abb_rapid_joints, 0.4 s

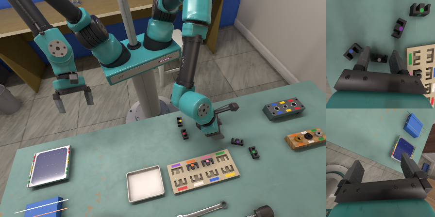R joints 10 8 136 59 -21 70, 433 -375 173, 63 -17 -76, 30 -84 44, 94. L joints -19 60 95 -70 53 -45, 720 75 34, 26 44 -86, 87 -50 0, 50. Camera 953 -221 663, -56 20 -80, 45 89 -9
T_ROB_R: MoveAbsJ [10.0,7.9,136.3,59.4,-20.8,69.6], vmax, fine, tool0;
T_ROB_R: g_MoveTo 94.0;
T_ROB_L: MoveAbsJ [-19.1,59.7,94.6,-69.9,53.5,-45.4], vmax, fine, tool0;
T_ROB_L: g_MoveTo 50.3;

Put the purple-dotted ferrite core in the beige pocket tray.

T_ROB_L: MoveAbsJ [-17.1,59.1,91.6,-75.4,54.2,-50.5], vmax, fine, tool0;
T_ROB_L: g_MoveTo 37.3;
